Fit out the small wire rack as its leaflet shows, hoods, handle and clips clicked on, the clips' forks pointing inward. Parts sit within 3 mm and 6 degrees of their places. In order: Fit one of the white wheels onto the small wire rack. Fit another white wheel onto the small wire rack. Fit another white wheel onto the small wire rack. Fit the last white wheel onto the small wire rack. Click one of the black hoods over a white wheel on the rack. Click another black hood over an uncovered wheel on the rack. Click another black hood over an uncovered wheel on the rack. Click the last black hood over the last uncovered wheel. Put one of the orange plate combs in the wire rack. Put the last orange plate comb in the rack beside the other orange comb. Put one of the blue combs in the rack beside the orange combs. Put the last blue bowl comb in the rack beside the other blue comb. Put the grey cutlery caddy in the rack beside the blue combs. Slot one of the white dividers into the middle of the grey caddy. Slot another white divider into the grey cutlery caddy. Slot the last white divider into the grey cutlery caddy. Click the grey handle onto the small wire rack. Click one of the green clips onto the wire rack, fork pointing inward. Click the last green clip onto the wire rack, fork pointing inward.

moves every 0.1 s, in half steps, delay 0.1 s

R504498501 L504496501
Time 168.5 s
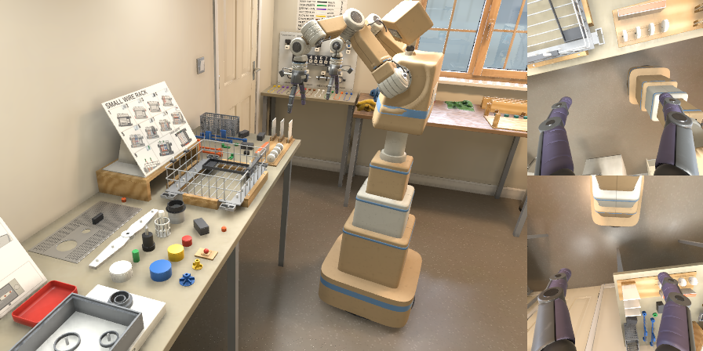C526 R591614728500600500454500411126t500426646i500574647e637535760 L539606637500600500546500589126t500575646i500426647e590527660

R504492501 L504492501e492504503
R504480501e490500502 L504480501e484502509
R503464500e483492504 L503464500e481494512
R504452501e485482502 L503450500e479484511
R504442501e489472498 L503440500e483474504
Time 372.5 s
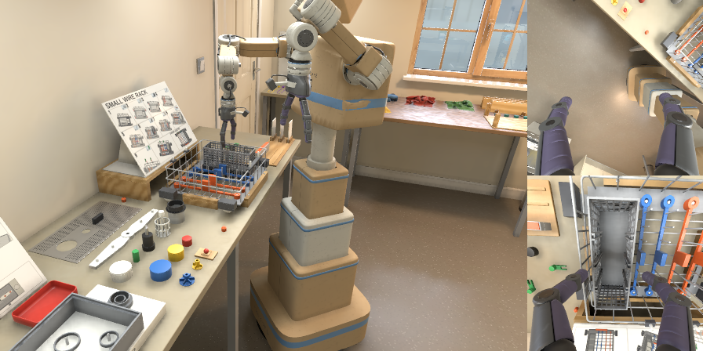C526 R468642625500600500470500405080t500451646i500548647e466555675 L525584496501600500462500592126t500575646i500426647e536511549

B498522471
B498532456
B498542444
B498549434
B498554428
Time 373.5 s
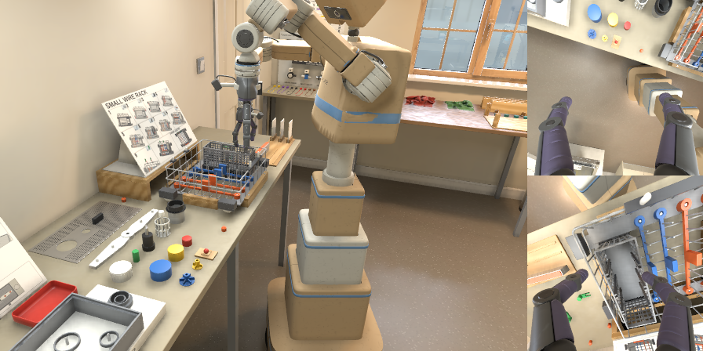C526 R487642624500600500436500423080t500451646i500548647e503555671 L491584483501600500499500600126t500575646i500426647e520511528

B498533455
B498522471
B499511485
R504496504
hold
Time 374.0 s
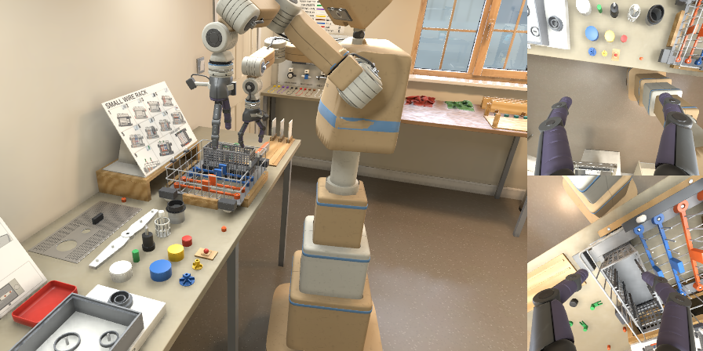C526 R493642622500600500426500433080t500451646i500548647e516555667 L477584482501600500513500599126t500575646i500426647e513511523

hold
hold
hold
hold
hold
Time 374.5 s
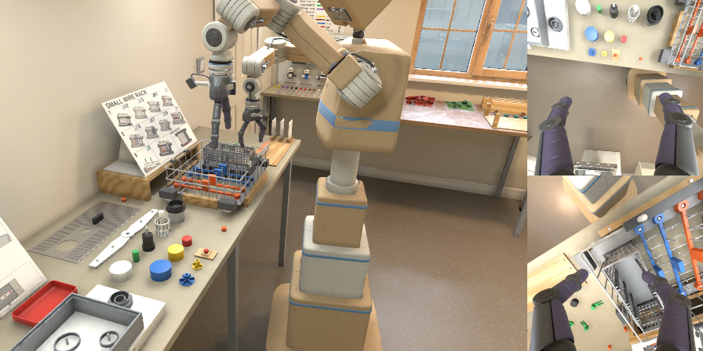C526 R493642622500600500426500433080t500451646i500548647e516555666 L477584482501600500513500599126t500575646i500426647e513511522

hold
R505498507500498500500t500509500i500490500
R507498519500490500500t500511500i500488500
R511498539500480500500t500510500i500488500
R516498557500470500500t500511500i500488500
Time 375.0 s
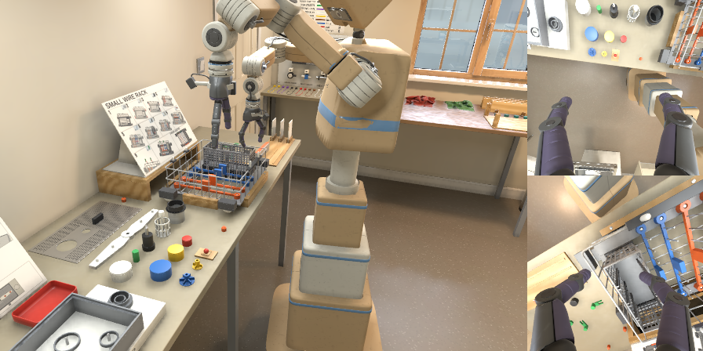C526 R493642624500600500428500431067t500458646i500542647e517555668 L477584482501600500513500599126t500575646i500426647e513511523

R519498571500464500500t500511500i500488500
R521498578500460500500t500511500i500488500
R520498577500460500500t500512500i500488500
R520498577500460500500t500512500i500488500
R521500578500460500500t500501500i500497500
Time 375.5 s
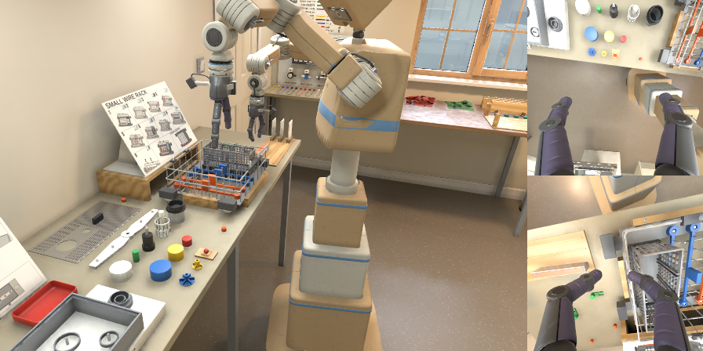C526 R497642641499600500453500412035t500474646i500525647e524554683 L477584482501600500513500599126t500575646i500426647e513511523

R520500577500460500500t500509497i500485495
R518498578500458500500t500502500i500497499
R518498578500458500500t500513496i500483494
R520498574500460500500t500499501i500503502
R520498574501460501500t500503499i500495499
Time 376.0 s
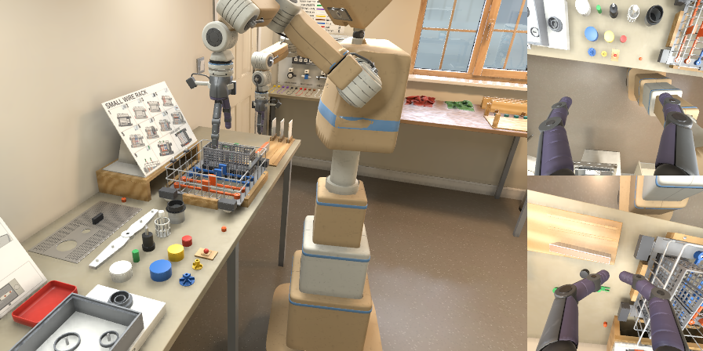C526 R502642662500600499488499401012t500484645i500513644e536553698 L477584482501600500513500599126t500575646i500426647e513511522

R520498577503460500500t500496503i500507504
R520498577503460500500t500503500i500496499
R520498577500458500500t500498502i500505502
R521498575500458500500
R520498577501458501500
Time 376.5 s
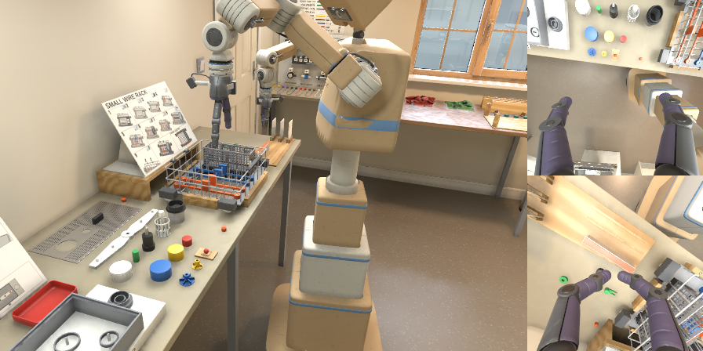C526 R507643682500600499524499403008t500486645i500511645e549553708 L477584482501600500513500599126t500575646i500426647e513511522

R517498574501460501500t500499500
R518498575501460501500
R518498575501460501500
R518498575503460500500
R518498575503460500500
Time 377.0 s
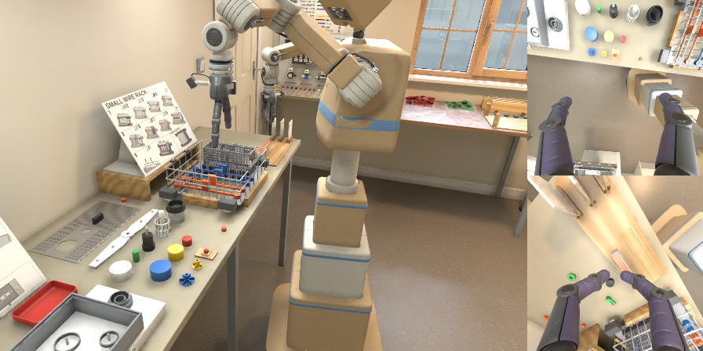C526 R511643702500600499557499418015t500484646i500515646e560553713 L477584483501600500513500599126t500575646i500426647e513511522

R518496575501458501500
R518498575501458501500
R520500577501458501500
R518500575501460501500
R518504573503462500500
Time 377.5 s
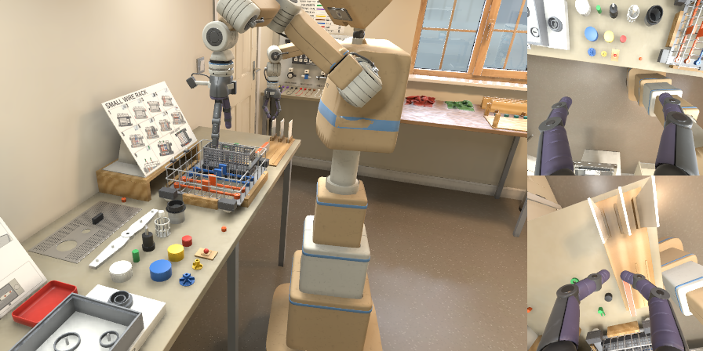C526 R516644723500600499583500444015t500484646i500515646e565553715 L477584483501600500513500599126t500575646i500426647e513511522

R516510568503464500500
R513512555503470500500
R509512529501482501500
R506512511501492501500
hold
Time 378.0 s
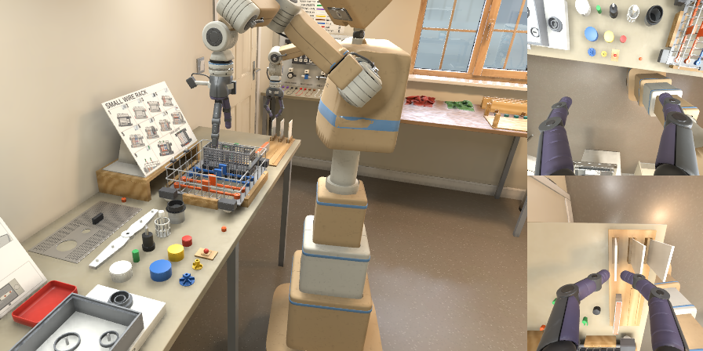C526 R519647738500600499595500469015t500484646i500515647e562555714 L477584483501600500513500599126t500575646i500426647e513511522

R501500499
hold
R503496497
hold
R503496497
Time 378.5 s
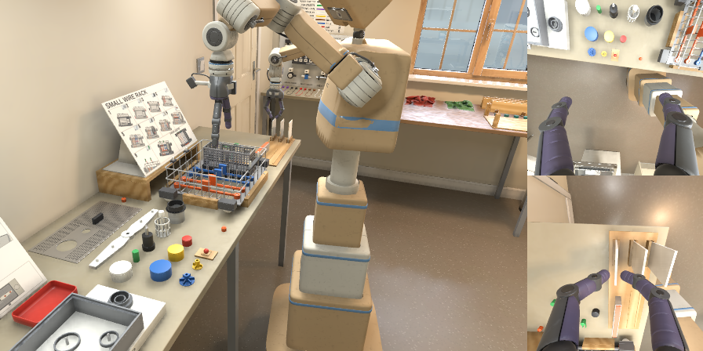C526 R519648739500600499595500470015t500484646i500515647e562555714 L477584483501600500513500599126t500575646i500426647e513511522

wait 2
R504498498501498499500
R507504501
R509510502
R507518501
R504520498
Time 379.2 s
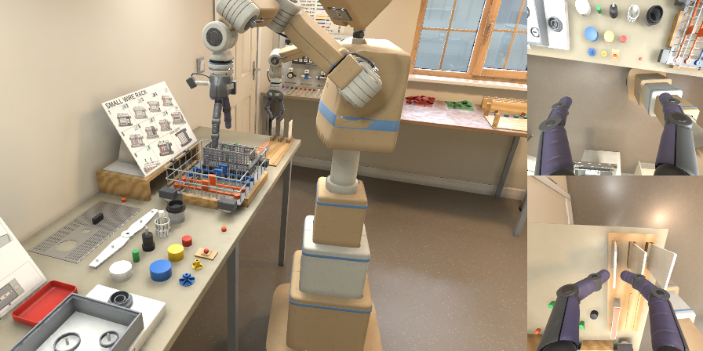C526 R520650740501600500596499471015t500484646i500515647e562556714 L477584483501600500513500599126t500575646i500426647e513511522

R503516497501500501500
R503508497
hold
hold
hold
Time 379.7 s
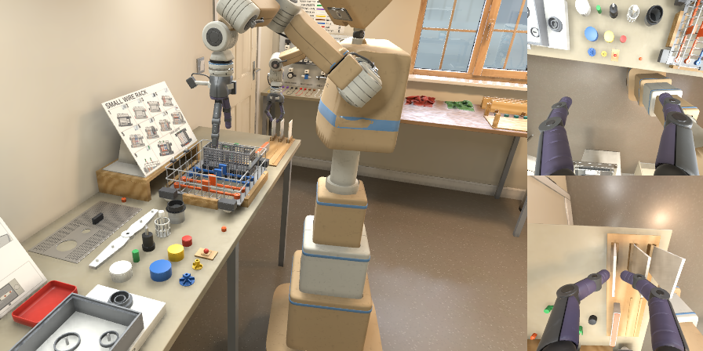C526 R520654740500600500596500471015t500484646i500515647e562558714 L477584483501600500513500599126t500575646i500426647e513511522

Rt500505500i500495500
hold
Rt500505500i500495500
Rt500505500i500495500
Rt500505500i500495500
Rt500505500i500495500
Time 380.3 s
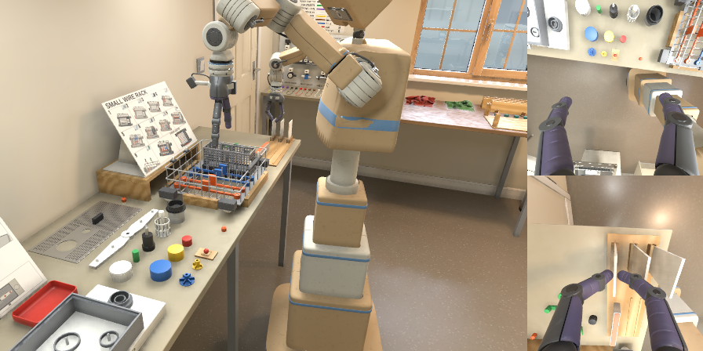C526 R520654740500600500596500471004t500490646i500510647e562558714 L477584483501600500513500599126t500575646i500426647e513511522

Rt500502499i500497499
Rt500505497i500491496
R503492497t500509495i500485492
R501478499t500510495i500484492
R500456494t500511495i500484492
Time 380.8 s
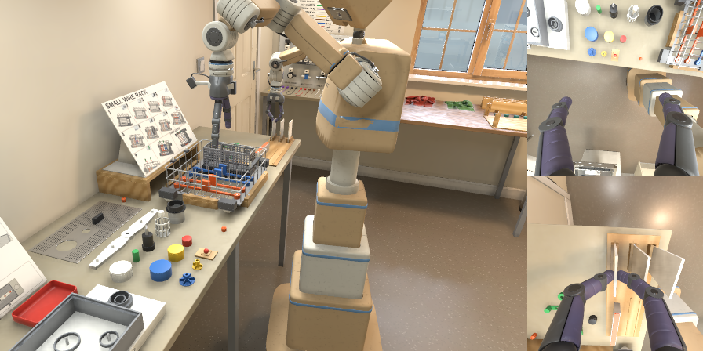C526 R520653740500600500596500471000t500492646i500508647e562558714 L477584483501600500513500599126t500575646i500426647e513511522

R496434486
R488424468
R477436436
R465454410
R459466396
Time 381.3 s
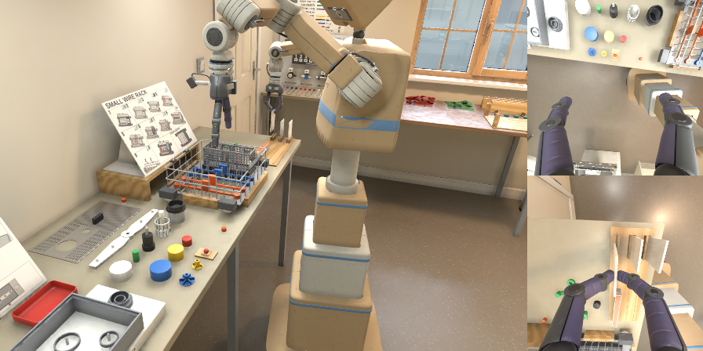C526 R517639734499600501596501471000t500493646i500508646e565552715 L478584483501600500513500599126t500575646i500426647e513511522

R456472393
R456474393
R456474391
R457472392
R456472391
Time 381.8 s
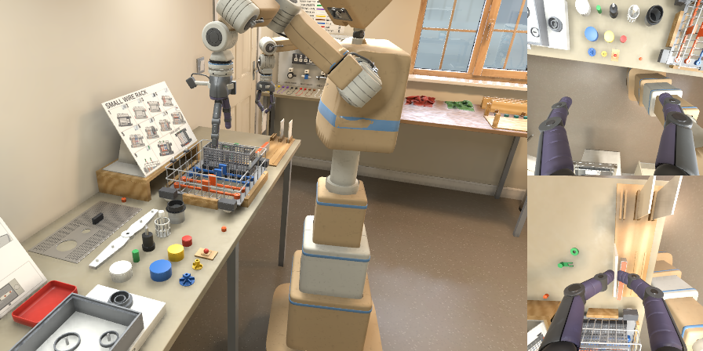C526 R505632707500600501596501471000t500493646i500508646e556549712 L477584483501600500513500599126t500575646i500426647e513511522

R454472392
R457474395
R457472392
R457474395
R456474393
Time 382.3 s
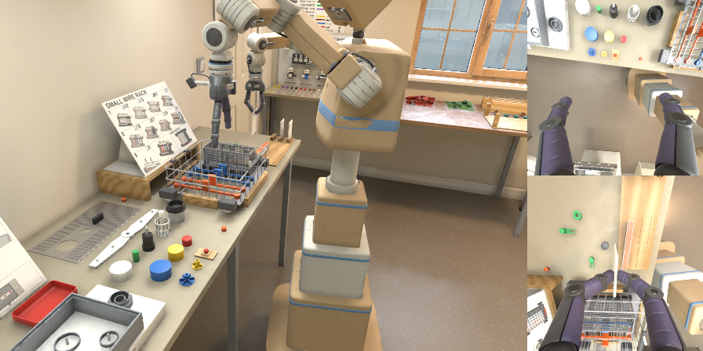C526 R493626680500600501596500471000t500493646i500508646e540546701 L477584483501600500513500599126t500575646i500426647e513511523

R456472393
R456472393
R457474395
R457474395
R458474398
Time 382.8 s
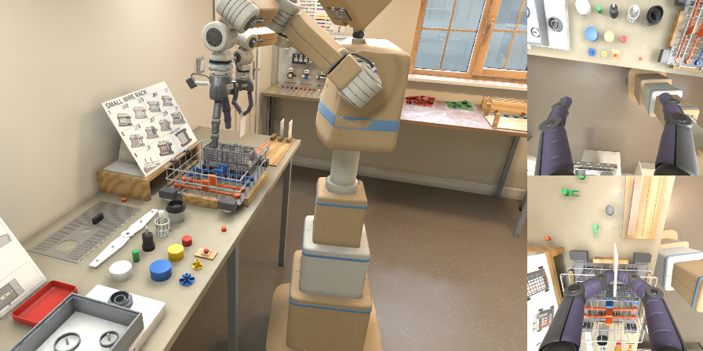C526 R481620652500600501596500471000t500493646i500508646e524541680 L477584482501600500513500599126t500575646i500426647e513511523

R459474399
R464484408
R474508431
R484526458
R493526483
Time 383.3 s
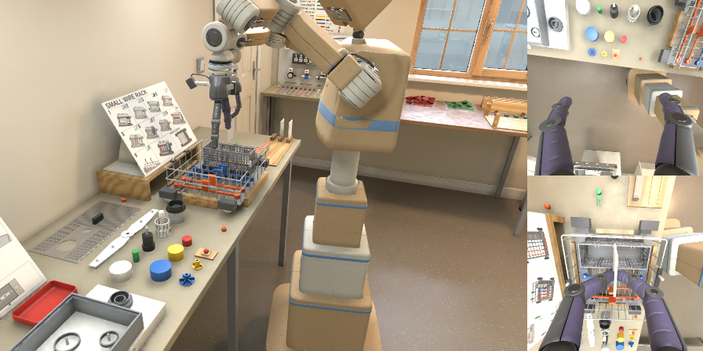C526 R470616628500600501596500471000t500493646i500508646e516539653 L477584482500600500513500599126t500575646i500426647e513511523

R501516499
R506508503
hold
hold
hold
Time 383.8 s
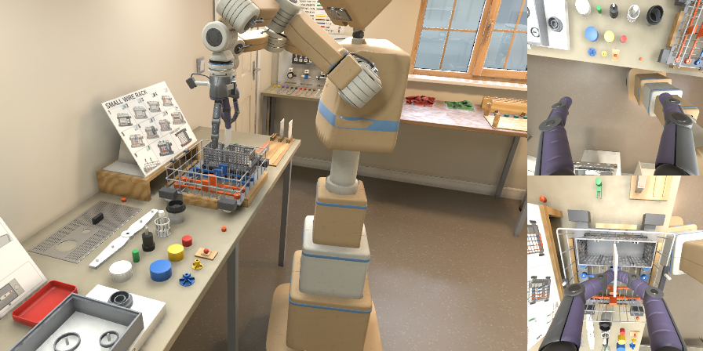C526 R469621626500600501596500471000t500493646i500508646e515542651 L477584482501600500513500599126t500575646i500426647e513511523

hold
hold
hold
R507500504
R512502505500498500500
R514504505
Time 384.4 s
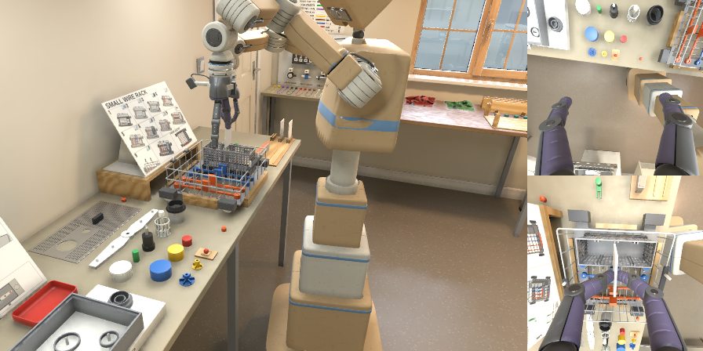C526 R469621626500600501596500471000t500493646i500508646e515542651 L477584482501600500513500599126t500575646i500426647e513511523

R510506504
R507506504
R506502503
hold
R504498501
hold
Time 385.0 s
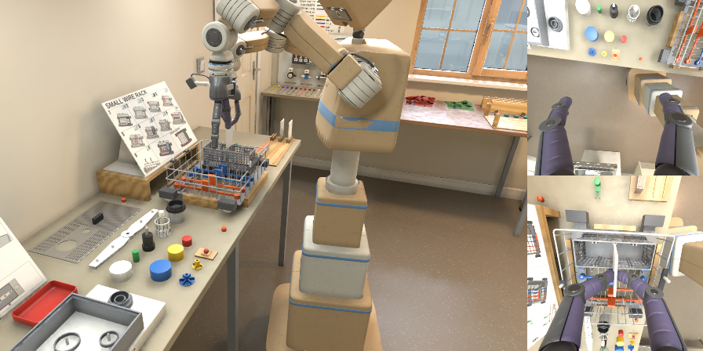C526 R470623626500600501596500472000t500493646i500508646e515542653 L477584482501600500513500599126t500575646i500426647e513511523

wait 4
R504500501
R504504501
R504506501
R506506503
R506506503
R506508503
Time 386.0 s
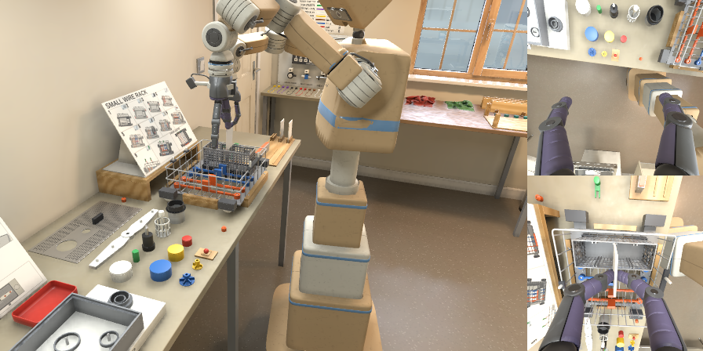C526 R470624626500600501596500472000t500493646i500508646e515543653 L477584482501600500513500599126t500575646i500426647e513511523

R504508501
hold
hold
hold
R506498503
R506492503
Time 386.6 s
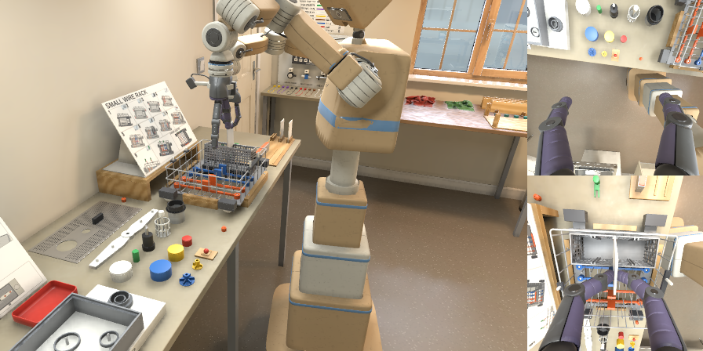C526 R470626626500600501596500472000t500493646i500508646e514544653 L477584482501600500513500599126t500575646i500426647e513511523

R503486503
R503484503
R504484501
R504482496
R503482494
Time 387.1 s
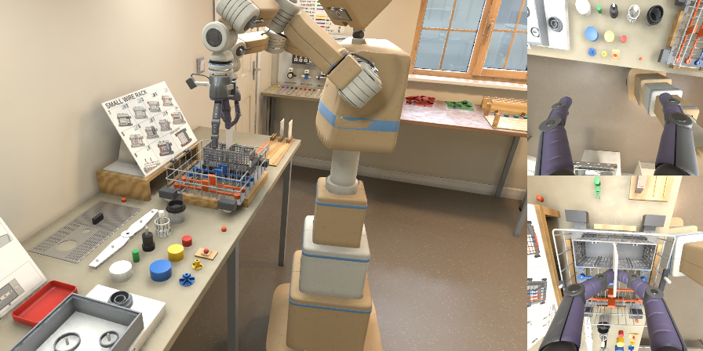C526 R470623626500600501596500472000t500493646i500508646e515543653 L477584482501600500513500599126t500575646i500426647e513511523

hold
hold
hold
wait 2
R506498503
R507502507500502500500
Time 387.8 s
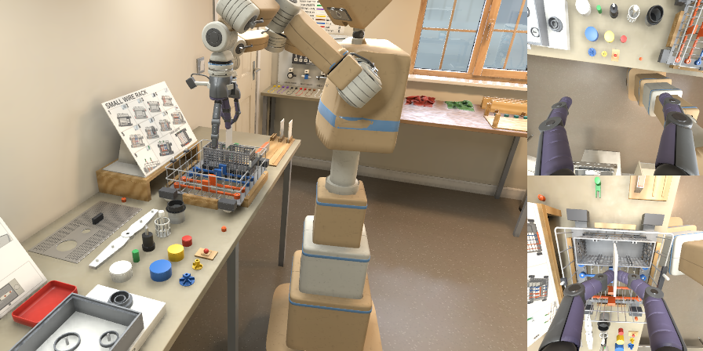C526 R470621625500600501596500472000t500493646i500508646e515542652 L477584482501600500513500599126t500575646i500426647e513511523

R509504508
R506506505
R506506503
hold
hold
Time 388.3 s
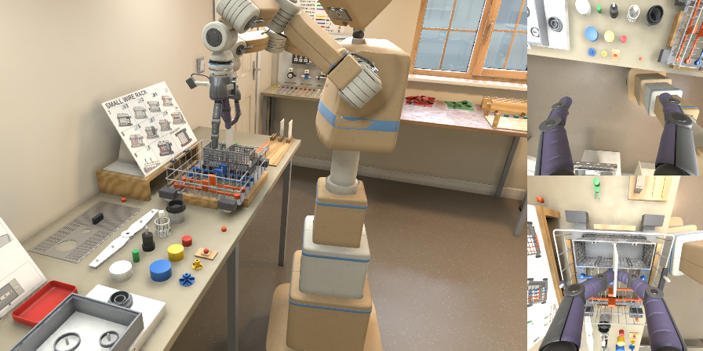C526 R470623626500600501596500471000t500493646i500508646e515543653 L477584482501600500513500599126t500575646i500426647e513511523

hold
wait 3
R503498503
R503500503
R504504501
R504506501
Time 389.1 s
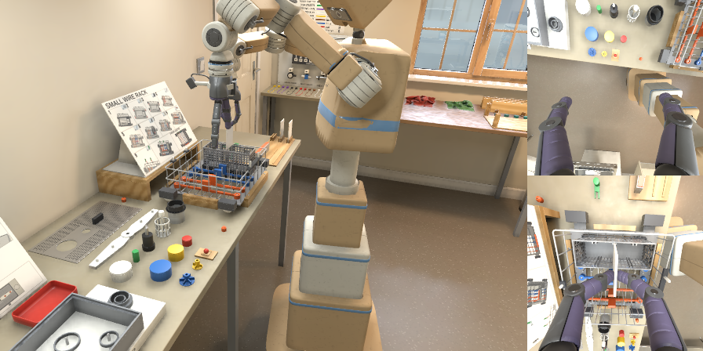C526 R470623626500600501596500471000t500493646i500508646e515543653 L477584482501600500513500599126t500575646i500426647e513511523

R504506501
R504506501
R504508501
R504506501
hold
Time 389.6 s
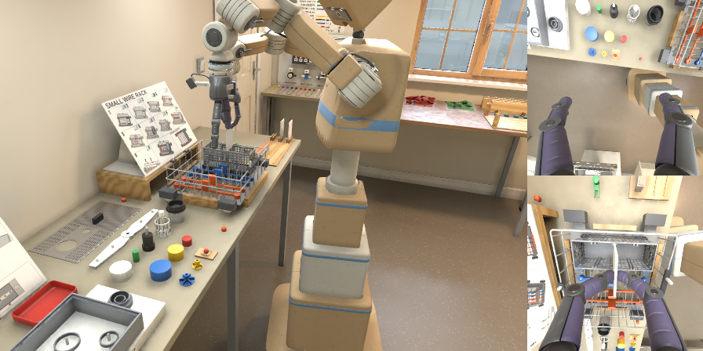C526 R470626626500600501596500471000t500493646i500508646e514544653 L477584482501600500513500599126t500575646i500426647e513511523

hold
R506498503
R506506503499500499500
R503518503
R501534501499500499500
R501548501499500499500
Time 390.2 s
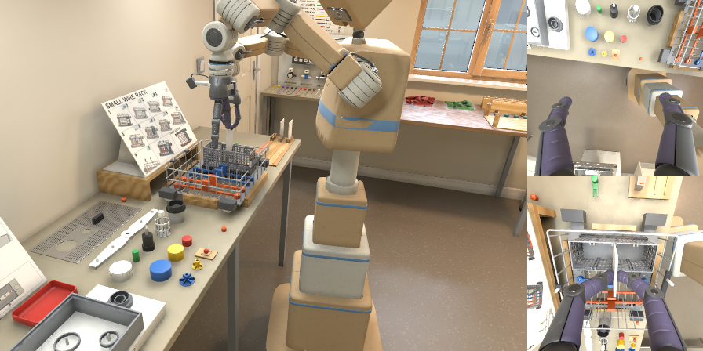C526 R470628626501600500596499471000t500493646i500508646e514546653 L477584482501600500513500599126t500575646i500426647e513511523

R503556503500500497500
R502556504500500497500
R502550504
R503538505
R504526504
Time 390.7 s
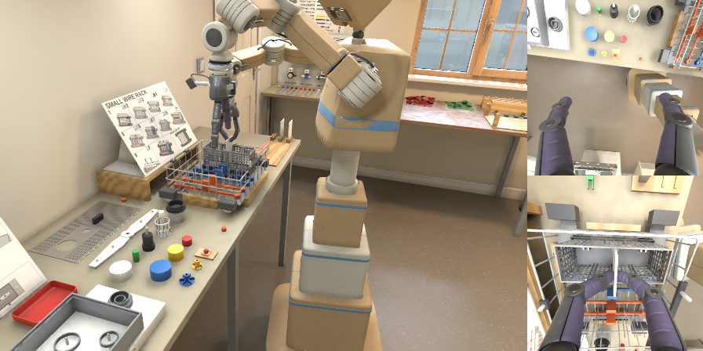C526 R469642626504600500596497471000t500493646i500508646e513555649 L477584482501600500513500599126t500575646i500426647e513511523

R504518504
R504508501
hold
hold
Rt500509496i500486494
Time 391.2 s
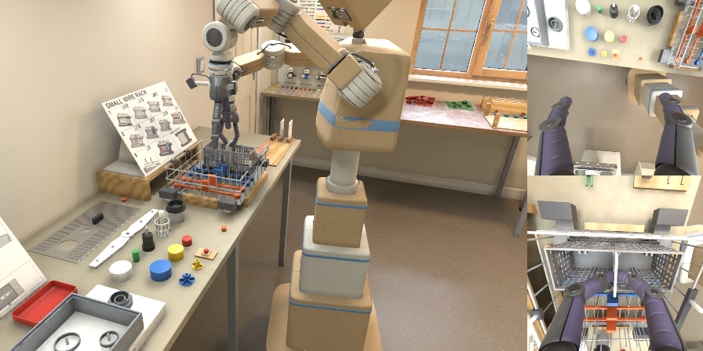C526 R469646627503600500596497471000t500493646i500508646e513558648 L477584482501600500513500599126t500575646i500426647e513511523

Rt500504499i500494498
Rt500499500i500501500
Rt500497500i500503500
Rt500495500i500504500
Rt500493500i500507500
Rt500494500i500505500
hold
R506496503
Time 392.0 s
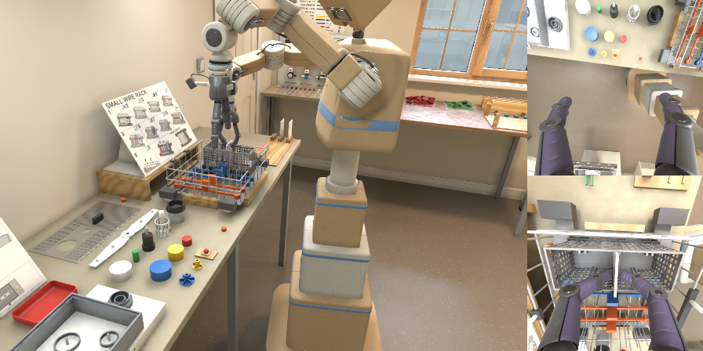C526 R469647627503600500596497471013t500485646i500514647e513558648 L477584482501600500513500599126t500575646i500426647e513511523

R506490503
R506482503
R504468501
R504454504
R506456503
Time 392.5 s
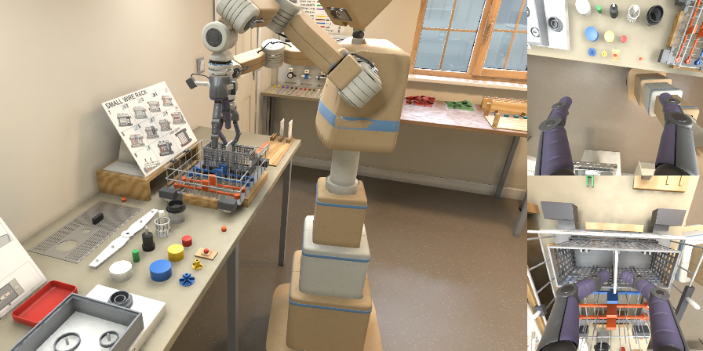C526 R469643627503600500596497471015t500484646i500515647e513556649 L477584482501600500513500599126t500575646i500426647e513511523

R506468503
R506482503
hold
hold
hold
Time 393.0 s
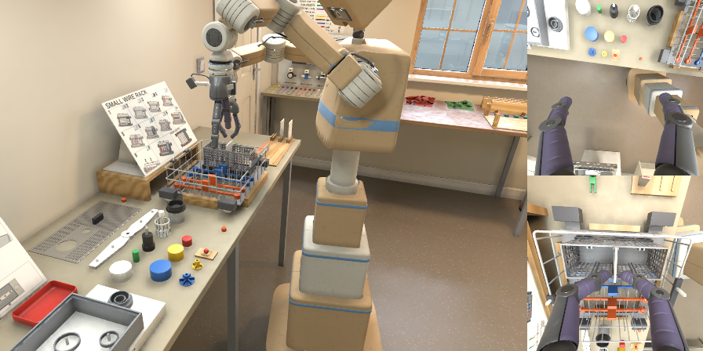C526 R469637627503600500596497471015t500484646i500515647e513552650 L477584482501600500513500599126t500575646i500426647e513511523

B500501497
B500502484
B500503466
B499505453
B499505448
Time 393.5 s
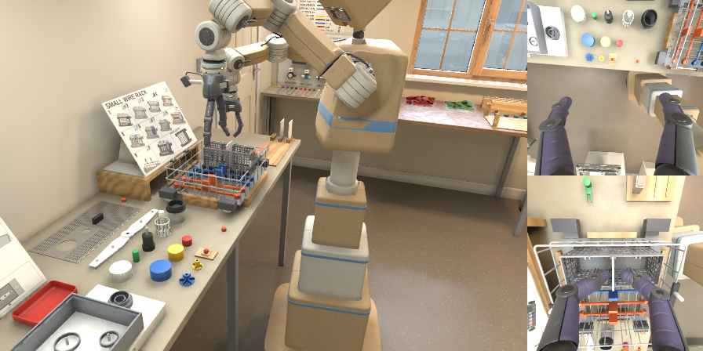C526 R472637633503600500594497465015t500484646i500515647e517552652 L471584488501600500520500598126t500575646i500426647e510511525

B499504455
R506498500 B500503472
hold
hold
hold
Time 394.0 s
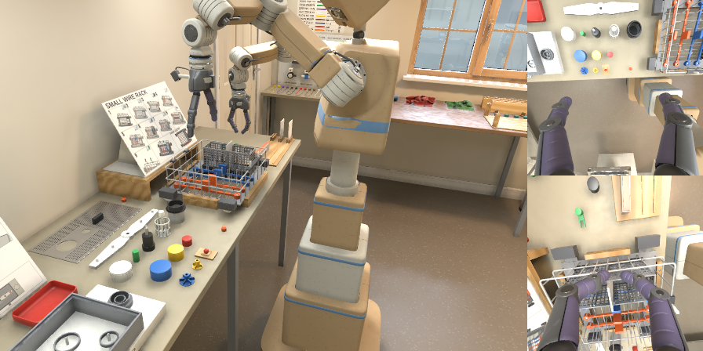C526 R479637643503600499589497455015t500484646i500515647e527552658 L463584499501600500530500595126t500575646i500426647e505511533

hold
hold
R509498508
R515498519
R526500542500498500500
R542502570500496500500
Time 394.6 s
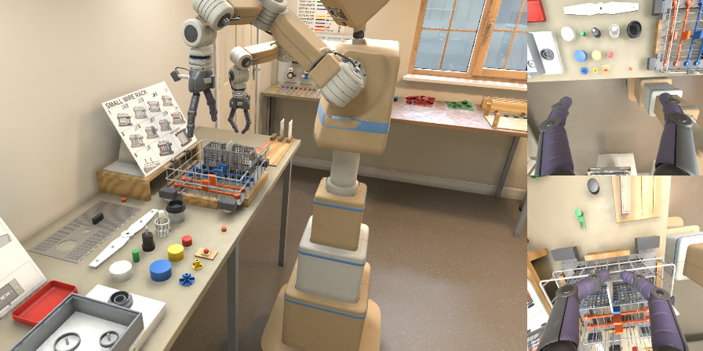C526 R480637644503600499589497455015t500484646i500515647e527552660 L463584499501600500530500595126t500575646i500426647e505511533

R553504591499494501500
R558504597499494501500
R558504600500496500500
R556504599500496500500
R556504599500494500500
